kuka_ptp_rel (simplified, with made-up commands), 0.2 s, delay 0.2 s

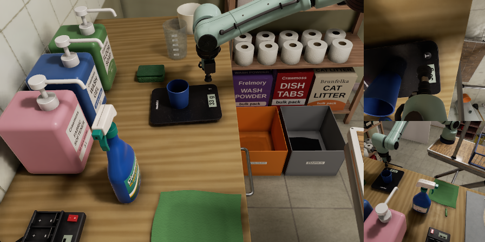R joints -53 68 48 65 -49 66 80, 514 628 963, 0 0 -100, 34 -94 0, 40. Camera -233 498 1560, 67 21 -72, 22 -97 -7

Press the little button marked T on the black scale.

PTP_REL {A1 -0.31, A2 1.36, A3 -0.72, A4 -0.60, A5 -0.36, A6 -1.04, A7 -0.17}
